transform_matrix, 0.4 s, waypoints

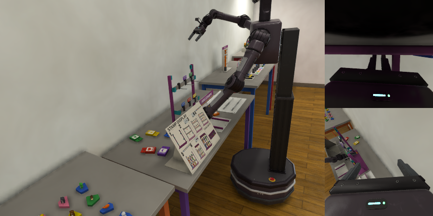R 628 -224 582, 51 54 -66, 75 -66 4, 110. L 635 316 19, 91 -18 -38, 22 97 7, 13. Base. Camera 39 1716 800, 41 -82 -39, -91 -40 -11
right matrix: 0.419 0.749 0.513 0.628 0.516 -0.661 0.545 -0.224 0.747 0.037 -0.663 0.582; gripper: 0.110
left matrix: -0.361 0.222 0.906 0.635 0.151 0.972 -0.178 0.316 -0.920 0.073 -0.384 0.019; gripper: 0.013
base: 0.000 0.000 0.000

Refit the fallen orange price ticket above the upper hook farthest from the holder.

right matrix: 0.419 0.749 0.513 0.628 0.517 -0.661 0.544 -0.223 0.747 0.037 -0.664 0.582
left matrix: -0.365 0.231 0.902 0.623 0.150 0.971 -0.188 0.314 -0.919 0.067 -0.389 0.016
